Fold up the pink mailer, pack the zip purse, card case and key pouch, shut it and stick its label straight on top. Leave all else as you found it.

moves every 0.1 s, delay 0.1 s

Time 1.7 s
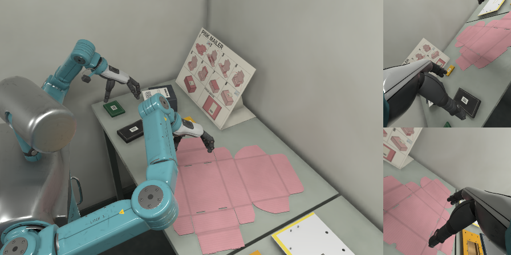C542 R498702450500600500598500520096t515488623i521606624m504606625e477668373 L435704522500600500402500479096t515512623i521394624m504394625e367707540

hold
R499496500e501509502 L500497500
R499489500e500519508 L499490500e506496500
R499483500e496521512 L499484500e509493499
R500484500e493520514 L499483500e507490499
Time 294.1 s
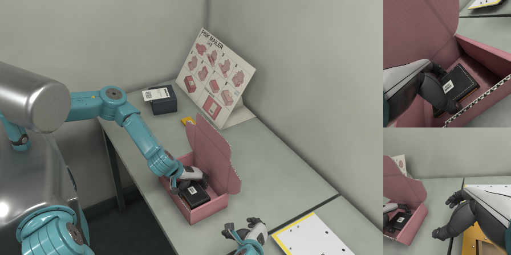C542 R532727395458564564588511546074t515502624i521591625m504591625e472725326 L500756451500600500413500450082t514501624i521404625m504404625e432688493

hold
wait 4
L500499500
L500496500
L500487500
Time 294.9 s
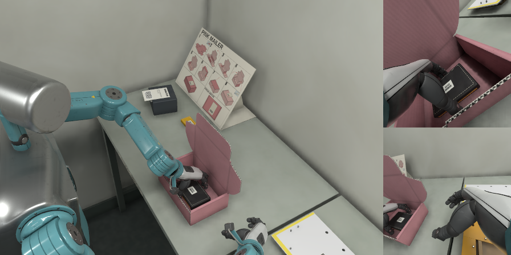C542 R532727395458564564588511546074t515502624i521591625m504591625e472725326 L500756451500600500413500450092t515507624i521399625m504400625e432688493

L500475500
L500463500
L499455500e502474506
L499457500e502473505
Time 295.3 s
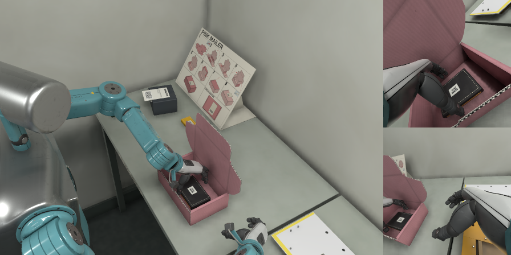C542 R532727395458564564588511546074t515502624i521591625m504591625e472725326 L500746451500600500413500450092t515507624i521399625m504400625e432683495

L499467499
L499480499
L500491500
hold
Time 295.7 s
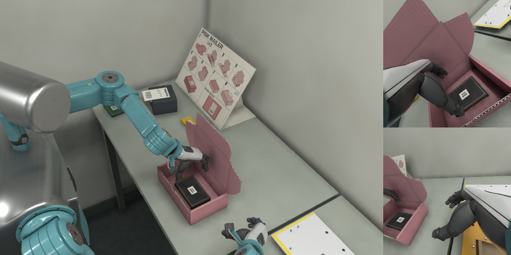C542 R532727395458564564588511546074t515502624i521591625m504591625e472725326 L499731451500600500413500450092t515507624i521399625m504400625e432675497

hold
L494501508t500497500i500503500m500503500
L487503518t500496501i500503501m500501500
L479504529t500490501i500506501m500503500
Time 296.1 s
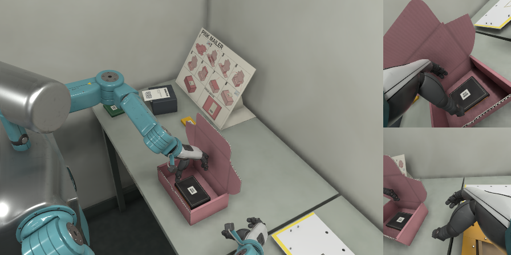C542 R532727395458564564588512546074t515502624i521591625m504591625e472725326 L499731452500600500413500450091t515506624i521400625m504400625e431675498

L475505535500499500500t500498500i500501500m500501500e472499529
L473505537t500495500i500504500m500502500e468497530
L472505537t500504499i500498499m500501500e465498528
L472505538500499501500
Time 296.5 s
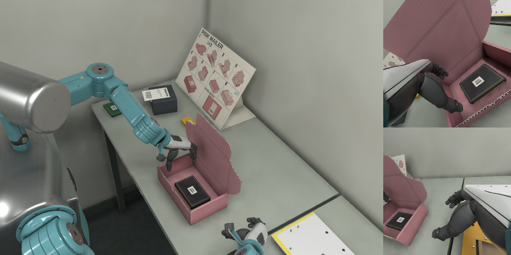C542 R532727395458564564588511546074t515502624i521591625m504591625e472725326 L489733466501600500414500450082t515500625i521404626m504402625e420675510

L472505538
L473505537
L473505537
L473505538500499500500e457496516
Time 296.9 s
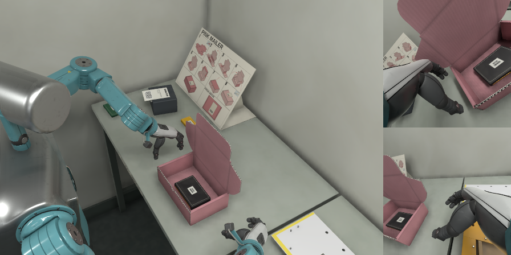C542 R532727395458564564588511546074t515502624i521591625m504591625e472725326 L477735483500600500414500449085t515503624i521403625m504403625e403675521

L472505538e458495512
L473504537e456496510
L473504537500499500500e457497507
L472505537e457497504
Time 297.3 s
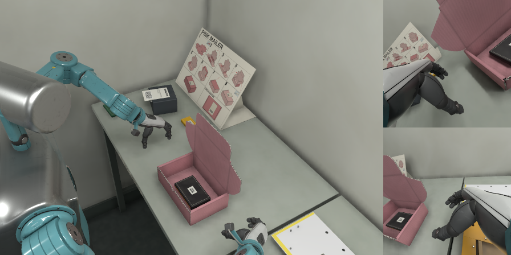C542 R532727395458564564588511546074t515502624i521591625m504591625e472725326 L466737499500600500414500448085t515503624i521403625m504403625e384673527

L472505538
L473505538
L473505537500499500500
L473505537
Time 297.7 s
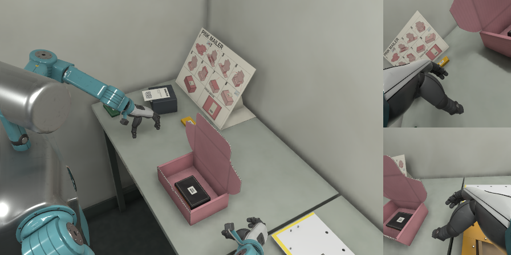C542 R532727395458564564588511546074t515502624i521591625m504591625e472725326 L454739516500600500415500448085t515503624i521403625m504403625e366672528

L472505538500499500500
L472504538
L473504537500499500500
L473505537
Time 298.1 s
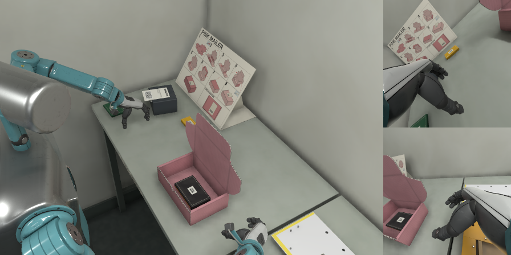C542 R532727395458564564588511546074t515502624i521591625m504591625e472725326 L443741532500600500415500447085t515503624i521403625m504403625e352671526

L473505537500499501500
L472505538
L472505538500499500500
L473504538
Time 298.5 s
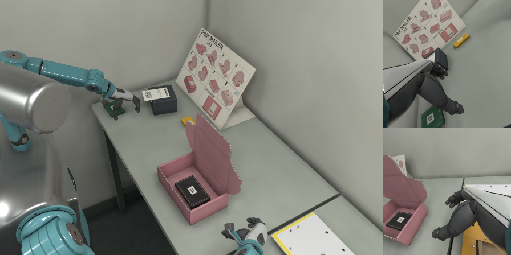C542 R532727395458564564588511546074t515502624i521591625m504591625e472725326 L431743548500600499416499446085t515503624i521403625m504403625e343670523

L473504537
L473505537501499500500
L473505536
L478504529
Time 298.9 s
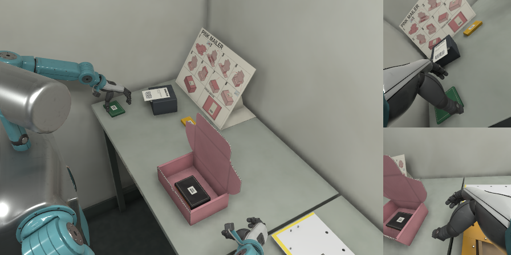C542 R532727395458564564588511546074t515502624i521591625m504591625e472725326 L420745565500600500417500445085t515503624i521403625m504403625e340670521

L486502520
L493501510
hold
hold
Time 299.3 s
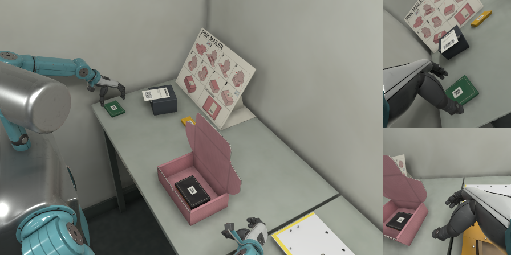C542 R532727396458564564588511546074t515502624i521591625m504591625e472725326 L413746574500600500417500444085t515503624i521403625m504403625e340670521

hold
L500508501
L500516501500499500500
L500522501
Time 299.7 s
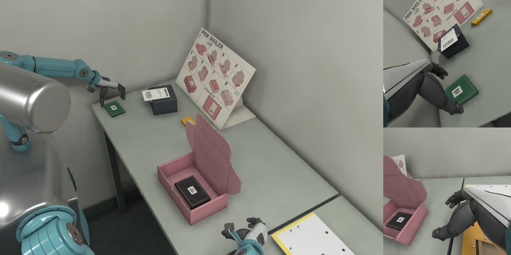C542 R532727395458564564588511546074t515502624i521591625m504591625e472725326 L413747574500600500417500444085t515503624i521403625m504403625e340670522

L500522501
L499517501
L500509500
hold
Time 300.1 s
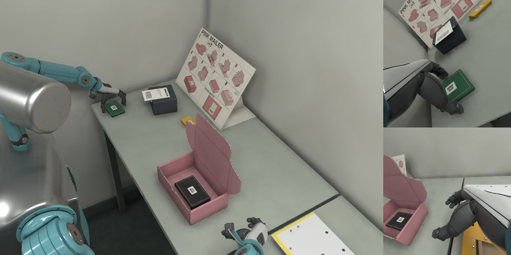C542 R532727396458564564588512546074t515502624i521591625m504591625e472725326 L413756575500600500417500444085t515503624i521403625m504403625e344672523

hold
L500500500
Lt500494500i500507500m500505500
Lt500488500i500512500m500511500
Lt500487500i500513500m500512500
Lt500489500i500506500m500512500
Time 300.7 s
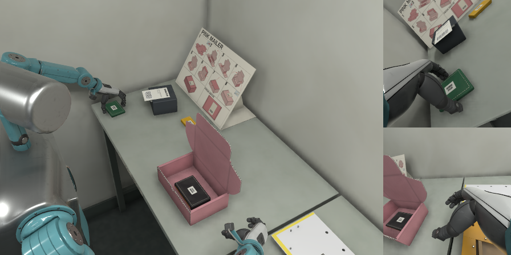C542 R532727395458564564588511546074t515502624i521591625m504591625e472725326 L413757574500600500417500444075t515498624i521409625m504408625e344672523

Lt500501500i500501500m500501500
Lt500491500i500506500m500501499
Lt500481499i500512500m500504499
Lt501473497i500516499m500508499
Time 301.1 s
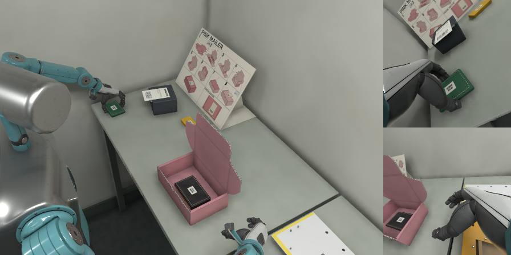C542 R532727395458564564588511546074t515502624i521591625m504591625e472725326 L413757574500600500417500444066t515494624i521414625m504413626e344672523

Lt501475497
Lt502475497i499517498m500509499
hold
hold
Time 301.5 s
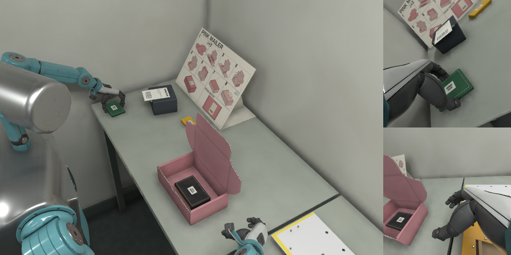C542 R532727395458564564588511546074t515502624i521591625m504591625e472725326 L413757574500600500417500444063t515492624i521415625m504413625e344672523

hold
hold
L500497500
L500493500
L500485500
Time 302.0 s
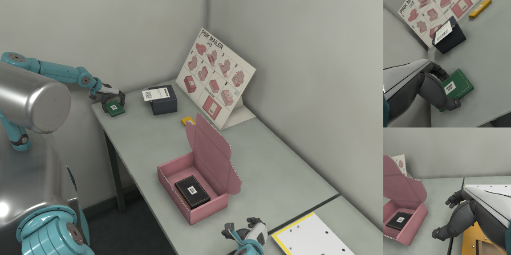C542 R532727396458564564588511546074t515502624i521591625m504591625e472725326 L413756574500600500417500444062t515492624i521415625m504414625e344672523

L500476500
L500465500
L500456500
L500458500
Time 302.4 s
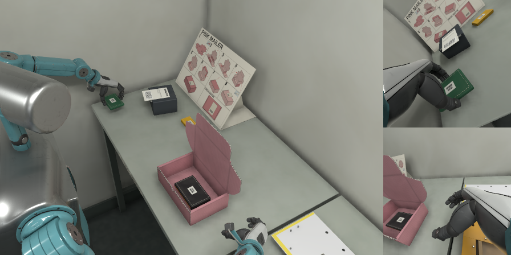C542 R532727396458564564588511546074t515502624i521591625m504591625e472725326 L413744575500600500417500444062t515492624i521415625m504414625e340670522

L500467500
L500480500
L500492500
hold
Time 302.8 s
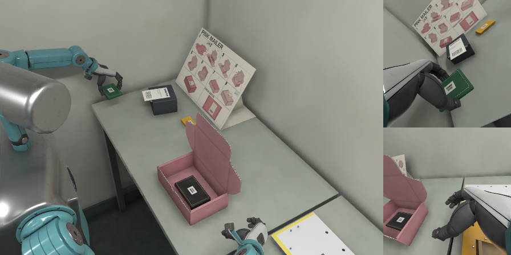C542 R532727395458564564588511546074t515502624i521591625m504591625e472725326 L413732574500600500417500444062t515492624i521415625m504414625e336668520

hold
L507500491
L515500480
L523501470500501500500
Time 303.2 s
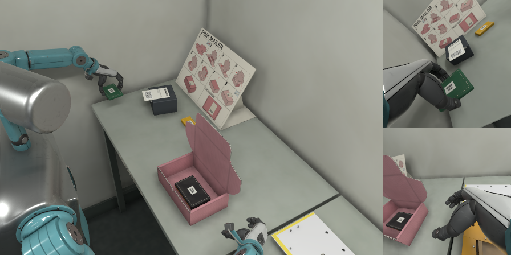C542 R532727396458564564588511546074t515502624i521591625m504591625e472725326 L415732572500600500417500444062t515492624i521415625m504414625e336668520

L528501463
L530501460
L531501459
L531501459499501500500
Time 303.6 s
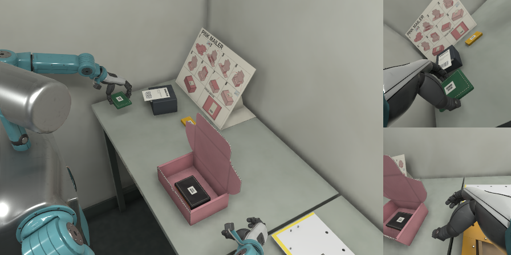C542 R532727396458564564588511546074t515502624i521591625m504591625e472725326 L425732558500600500417500444062t515492624i521415625m504414625e338668521

L530501460
L530501460500501500500
L531501459500501500500
L531501459e529504510
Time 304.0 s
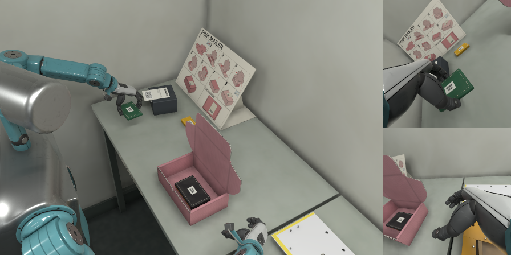C542 R532727396458564564588511546074t515502624i521591625m504591625e472725326 L437733541500600500416500445062t515492624i521415625m504414625e345670524

L530501459
L530500460500501500500
L530502459
L531501460
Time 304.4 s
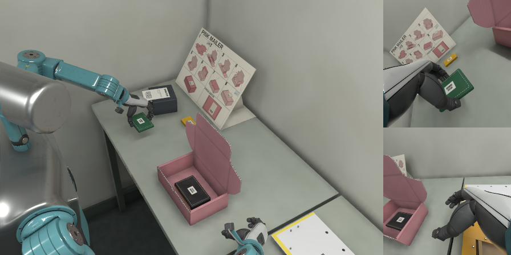C542 R532727395458564564588512546074t515502624i521591625m504591625e472726326 L450733523500600500416500446062t515492624i521415625m504414625e359672527

L531501459500501500500
L530501459e546505499
L530501460500501500500
L530501460
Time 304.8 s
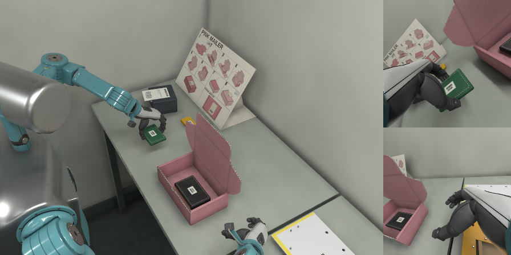C542 R532727396458564564588512546074t515502624i521591625m504591625e472725326 L463734505500600500415500447062t515492624i521415625m504414625e378675528

L530501459
L531501460500501499500e547505485
L531501460e546504481
L530501460500501500500e545504478
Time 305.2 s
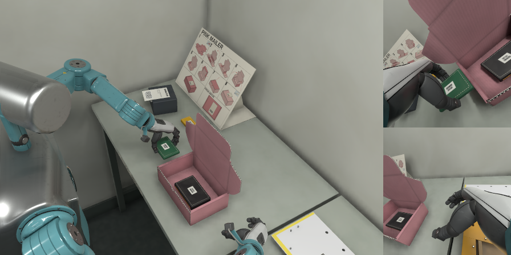C542 R532727396458564564588512546074t515502624i521591625m504591625e472726326 L476734487500600500415500448062t515492624i521415625m504414625e399678522

L530501459e543505475
L530501459500501500500e541505472
L530500459e538504469
L529501461500501499500e535503468
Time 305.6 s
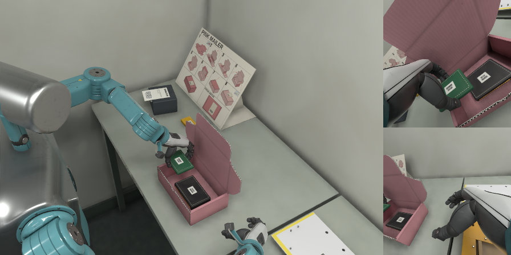C542 R532727396458564564588512546074t515502624i521591625m504591625e472725326 L490735467499600500414500449062t515492624i521415625m504414625e418680511

L527504464e530504468
L519516474
L511526485
L504530495
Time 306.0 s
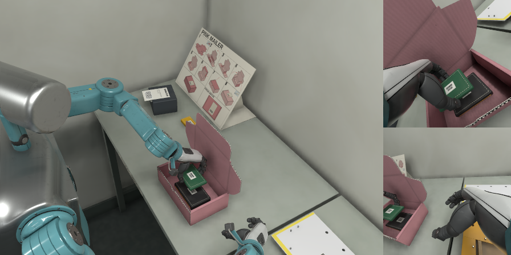C542 R532727395458564564588511546074t515502624i521591625m504591625e472725326 L500739454500600500414500449062t515492624i521415625m504414625e430683498

L501528499
L500522500t500475497i500517499
L500515500t500481498i500513499m501506499
L500508500t500494500i500504500m500502500
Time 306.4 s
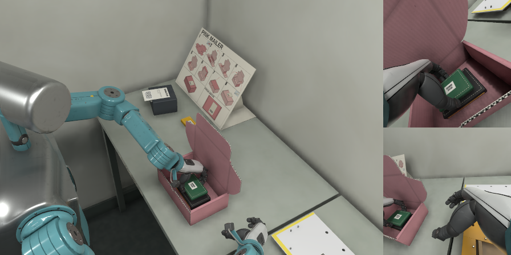C542 R532727395458564564588512546074t515502624i521591625m504591625e472725326 L500750453500600500414500449062t515492624i521415625m504414625e430689495

Lt501501500i500499500m500499500
Lt501501500
Lt501501500i500498500m500498500
Lt500502500i500498500m500497500
Lt500505500i500494500m500494500
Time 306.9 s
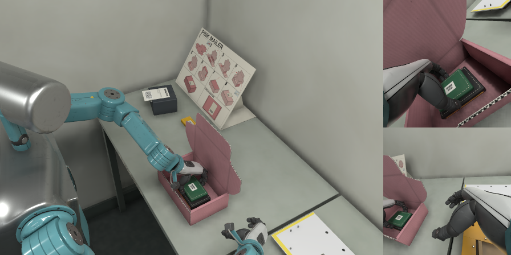C542 R532727395458564564588511546074t515502624i521591625m504591625e472725326 L500751453500600500414500449067t515495624i521413625m504412625e430690494

Lt500507500i500493500m500494500
Lt500505500
hold
hold
hold
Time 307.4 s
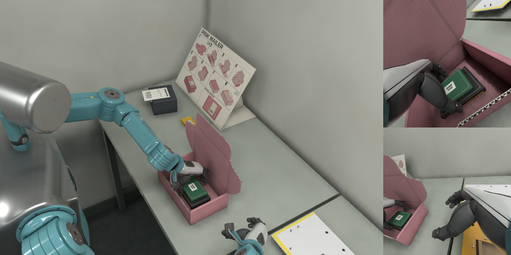C542 R532727395458564564588511546074t515502624i521591625m504591625e472725326 L500751453500600500414500449081t515501624i521406625m504406625e430691494

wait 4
L500498500
L500490500e502491502
L500480500
L499468500
L499460499
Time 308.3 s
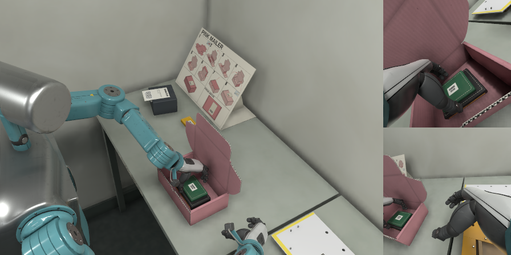C542 R532727395458564564588511546074t515502624i521591625m504591625e472725326 L500747453501600500414501449081t515501624i521406625m504406625e430687495

L499464500
L499474500500500501500
L500486500
hold
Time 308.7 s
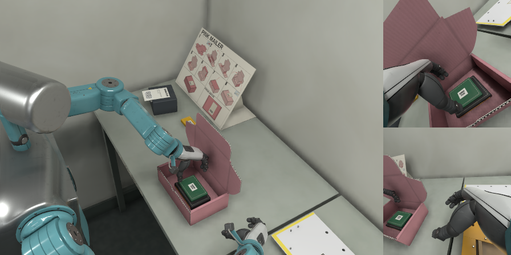C542 R532727395458564564588511546074t515502624i521591625m504591625e472725326 L500732453500600500414500449081t515501624i521406625m504406625e431681497

hold
L500500500
L499499501t500497500i500503500m500503500
L495495507t500495500i500506500m500505500e495494508
L489492515t500495500e489493515
